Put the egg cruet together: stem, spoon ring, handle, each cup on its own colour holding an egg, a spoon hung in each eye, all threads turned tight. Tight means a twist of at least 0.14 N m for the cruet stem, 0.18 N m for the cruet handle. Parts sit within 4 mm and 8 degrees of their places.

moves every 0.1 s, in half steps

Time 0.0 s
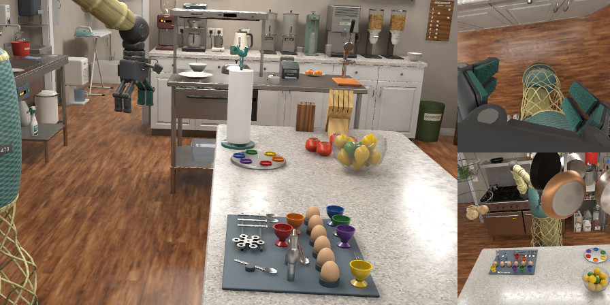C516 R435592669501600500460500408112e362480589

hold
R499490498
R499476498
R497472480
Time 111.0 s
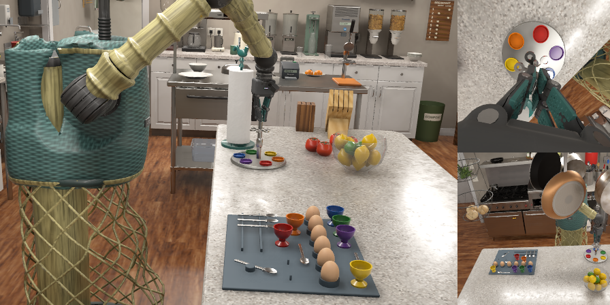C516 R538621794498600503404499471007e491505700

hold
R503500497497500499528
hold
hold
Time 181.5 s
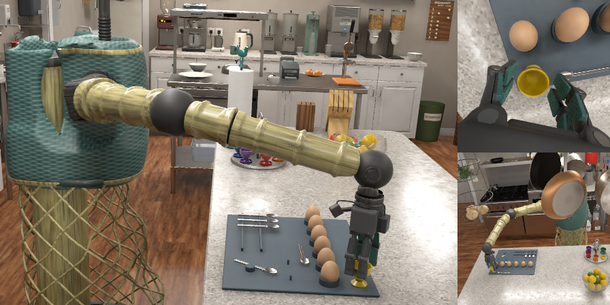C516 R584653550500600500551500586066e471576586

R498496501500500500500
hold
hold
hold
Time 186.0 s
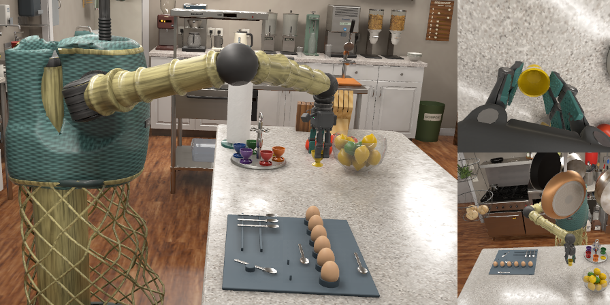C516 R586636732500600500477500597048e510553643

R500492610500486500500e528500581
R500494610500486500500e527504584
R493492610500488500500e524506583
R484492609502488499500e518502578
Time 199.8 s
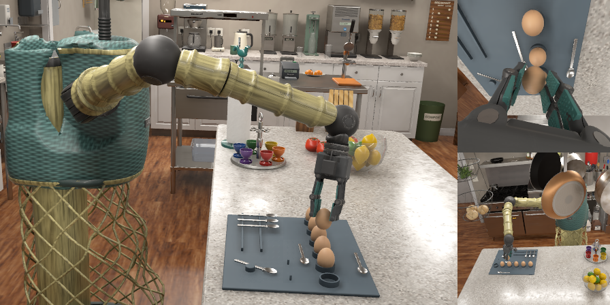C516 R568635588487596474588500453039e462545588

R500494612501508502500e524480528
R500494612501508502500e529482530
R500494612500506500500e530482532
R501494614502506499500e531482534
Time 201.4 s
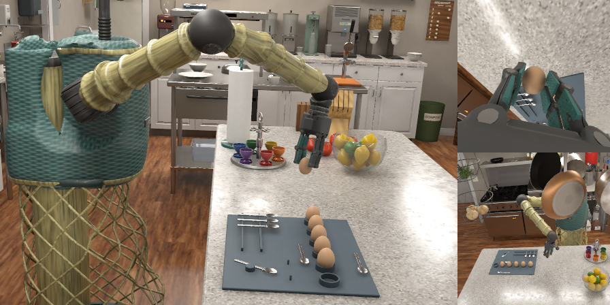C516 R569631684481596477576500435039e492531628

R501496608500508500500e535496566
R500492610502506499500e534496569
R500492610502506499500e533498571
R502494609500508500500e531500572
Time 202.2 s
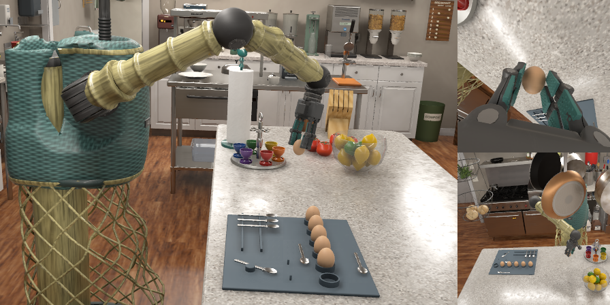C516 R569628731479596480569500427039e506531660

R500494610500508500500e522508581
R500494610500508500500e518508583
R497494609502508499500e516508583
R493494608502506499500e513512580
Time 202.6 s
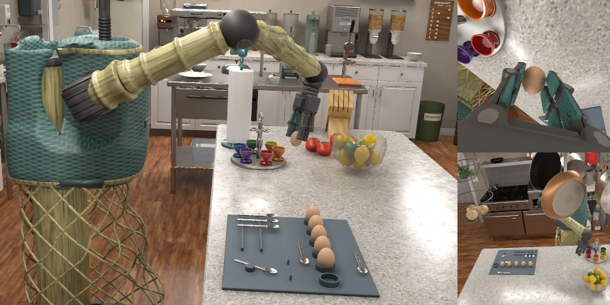C516 R569627755477595481564500423039e510533679

R488494608502506499500e510512579
R482496608500508500500e506510578
R475494606499508498500e501506578
R466494605499506498500e497504573
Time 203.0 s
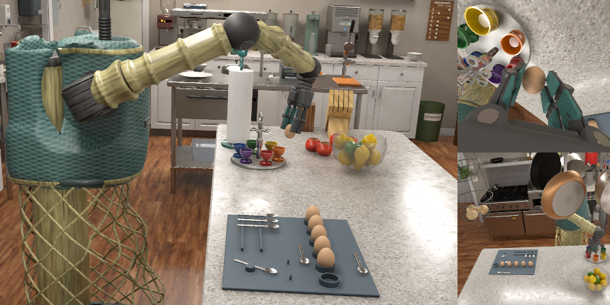C516 R565626779476595482560500420039e511535697

R461494602502506499500e494504570
R456494600502506499500e492502570
R455500598500506500500e490506569
R463520583500506500500e495516561
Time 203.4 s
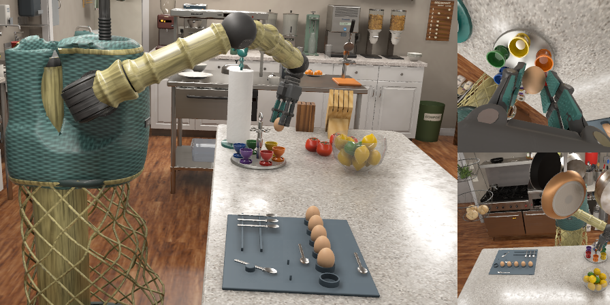C516 R556625801476596483556500417039e510536713

R471544563e502528548
R483550536503504501500
R494542513
R500522500
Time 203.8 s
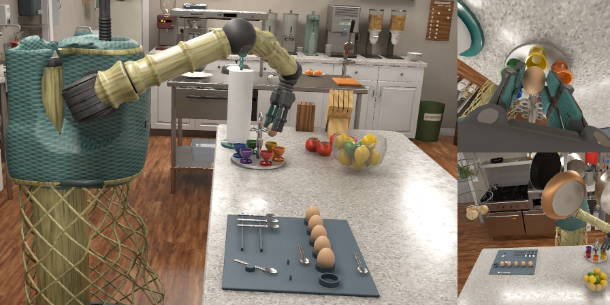C516 R552635810475595484554500416039e510541720

R499508498
hold
hold
hold
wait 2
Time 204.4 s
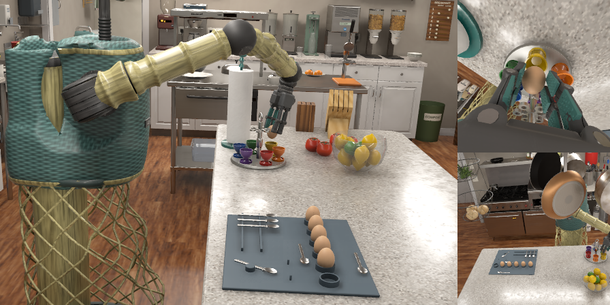C516 R552636810475596485554501416039e511542720

R499500498
hold
hold
hold
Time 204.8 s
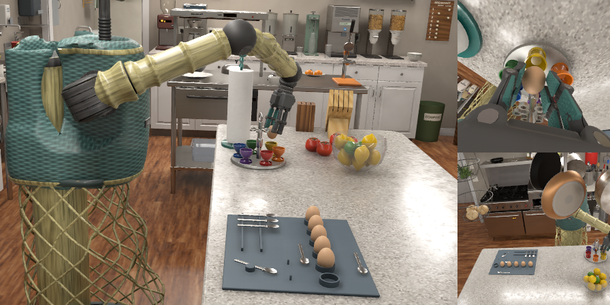C516 R552636809475596485554501416039e511542720

R500518500
R500536500
R498544501
R498540501499500498500e508520504
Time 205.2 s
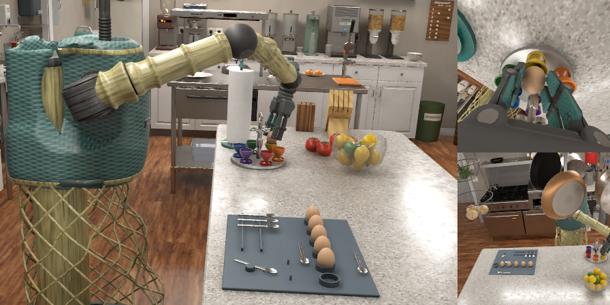C516 R552643809475596484554501416039e512545721

R498528501e507518502
R500514500
hold
hold
hold
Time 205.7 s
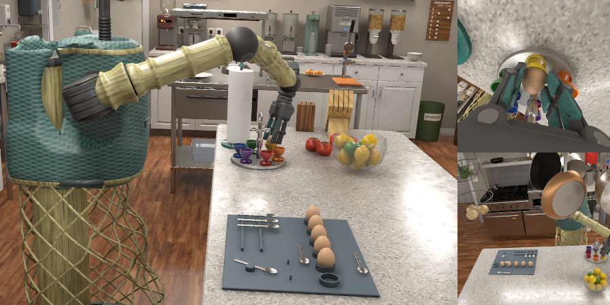C516 R552646809476596484554500416039e512547721

R500500500500500500511
hold
hold
hold
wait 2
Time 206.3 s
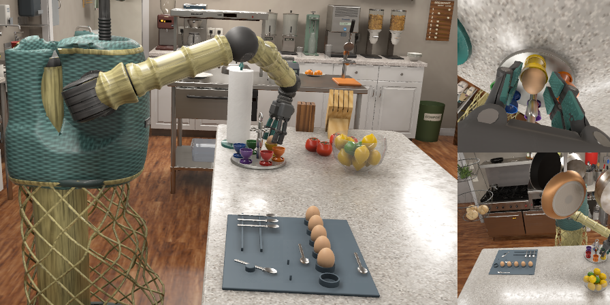C516 R552646809476596484554500416050e512547721

R499482498
R501460496
R508434480500504500500
R518422460500506500500e492458458
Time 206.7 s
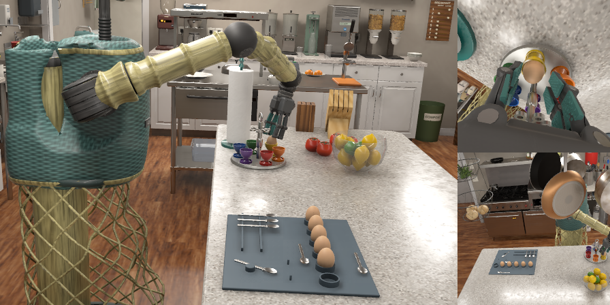C516 R553639808476596484553500415050e511542719

R534438433501512497500e499464435
R542466414501516497500
R547488402501518497500
R543498398501518497500e504488418
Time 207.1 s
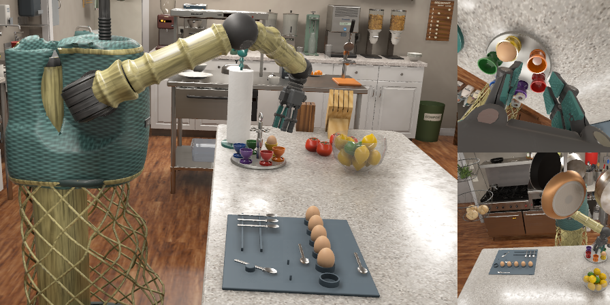C516 R561630791476596488544500410050e511535704

R538502396501520497500e502492413
R529504395501520497500e496488415
R524502390501520497500e489482413
R516502391501518496500e485480412
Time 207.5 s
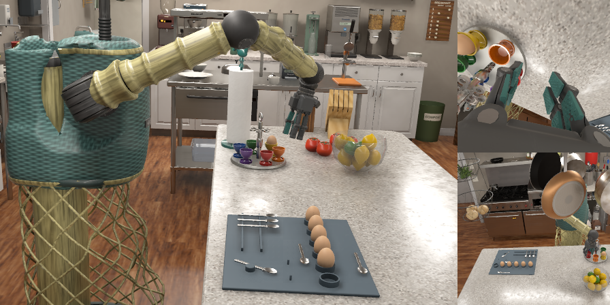C516 R568630767477597493530500405050e510533685

R507502390501518496500e480478412
R500502390499520496500e477478413
R500502390499520496500e475480414
R498504391501520497500e473484414
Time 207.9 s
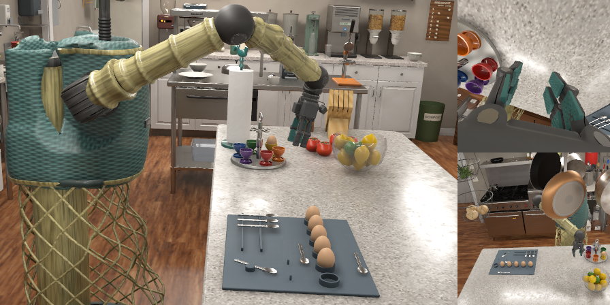C516 R569631743479598497516500401050e505528665

R498502391501518497500e468484418
R498502391499518496500e466486421
R498502391499520496500e465490423
R499502392499520496504e462490426
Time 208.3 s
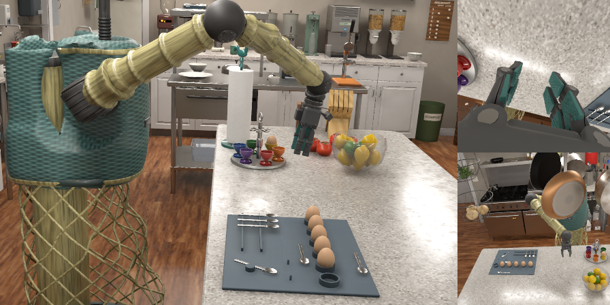C516 R569632719482598500501500400050e498525647

R498502391499520496500e461492429
R498502391499518498500e461494431
R500502390499520496500e460496433
R498502391499520496500e459498436
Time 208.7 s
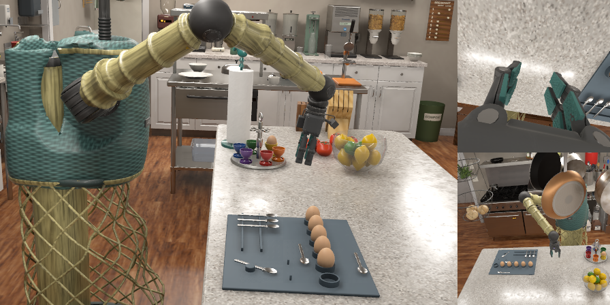C516 R569633695485599503486501401054e489524631

R497504391499520496500e458500438
R498502391497518497500e459502442
R500502390497518497500e460504446
R499504392499520496500e461504448
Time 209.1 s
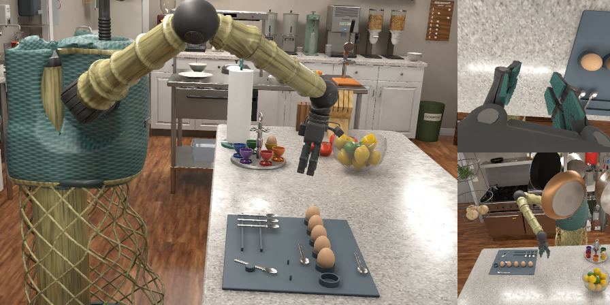C516 R568633671488599504472500404054e480525618

R498504391499520496500e459506448
R498502389497520497500e460508452
R498502391497518497500e462510456
R499502392497518497500e462510458
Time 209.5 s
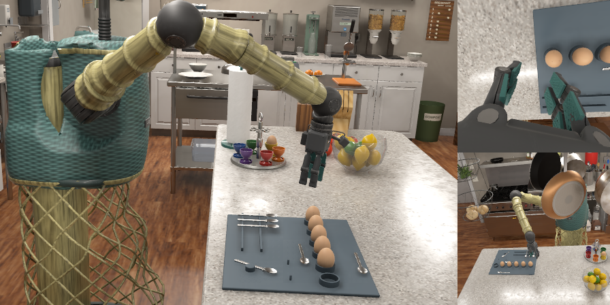C516 R568634647491600505458501409054e471526607

R499502392497520497500e466512461
R499502392497520497500e466512463
R498502391497520497500e469514466
R498502391497520497500e473514469
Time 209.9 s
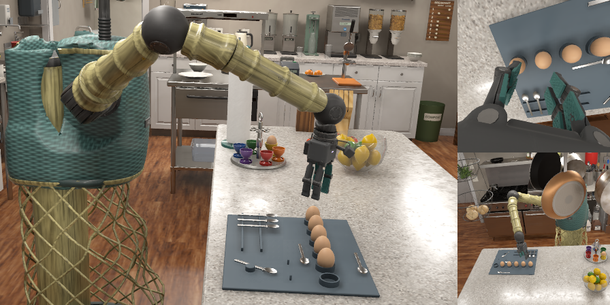C516 R568635623494600505445501417054e463530598

R500504390495520498500e473516471
R499504392495518498504e478516474
R499504392497518497500e479518476
R500502390496520495500e481518477
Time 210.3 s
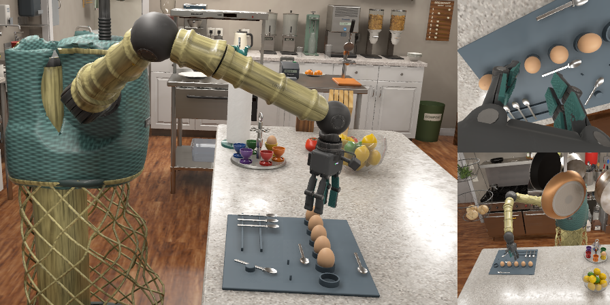C516 R568636599497600503433500425058e458533592

R498502391494520496500e484520478
R498502391495520498500e487520481
R500506401497518497500e495522485
R500508413497514497500e500522487
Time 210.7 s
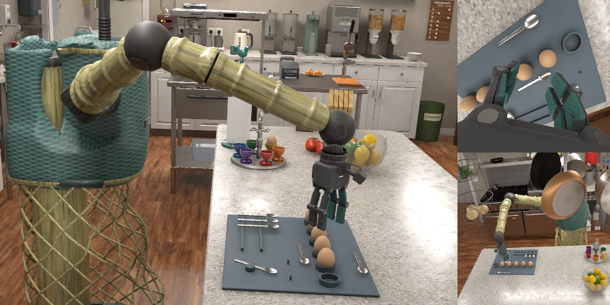C516 R567637575499600502423501436058e456538587

R499518448496510499500e504518492
R499526477
R501518496
hold
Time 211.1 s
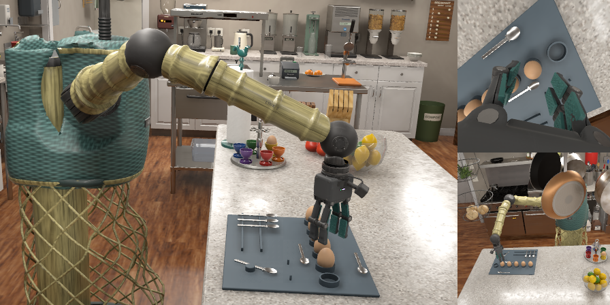C516 R567641567500600500420500440058e457542586

hold
hold
hold
R501498504
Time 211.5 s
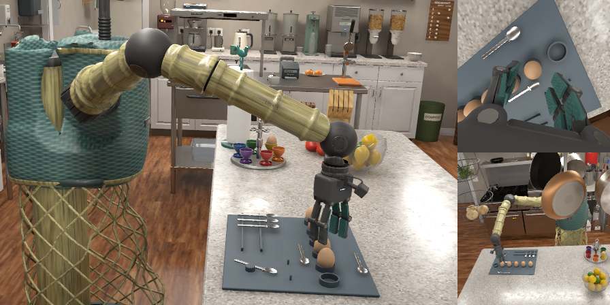C516 R567641567500600500420500439058e456542586

hold
R499498504
hold
hold
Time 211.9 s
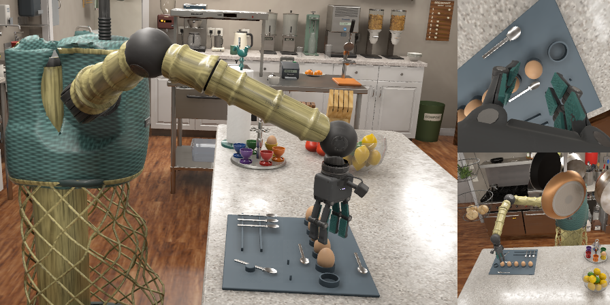C516 R567641568500600500420500439058e457542586

hold
R501516502
R501534502
R498550501
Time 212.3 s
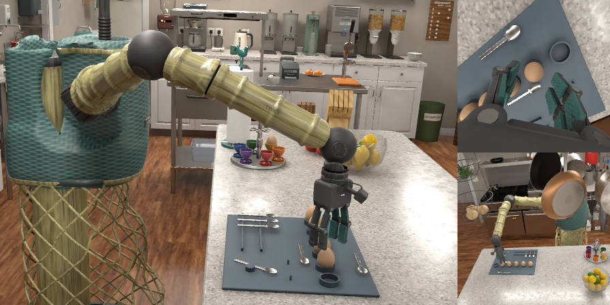C516 R568646568500600500420500439058e458543587

R498556501
R499548503
R501530502
R499512503
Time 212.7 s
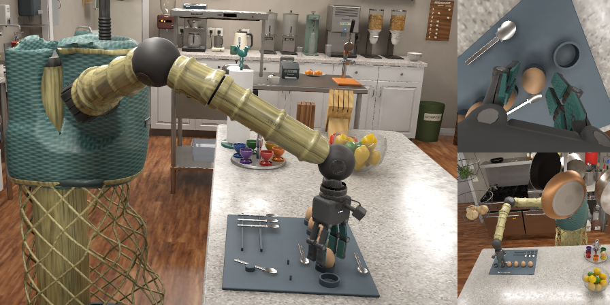C516 R568656567499600500420499439058e460547587

R499502503e494508494
Re494508494
hold
hold
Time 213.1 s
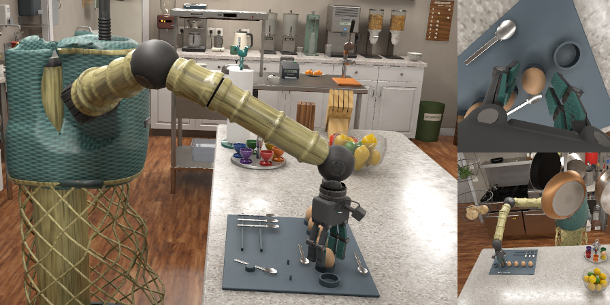C516 R567656567500600500420500439058e460548586

R501498502500500500480
hold
hold
hold
hold
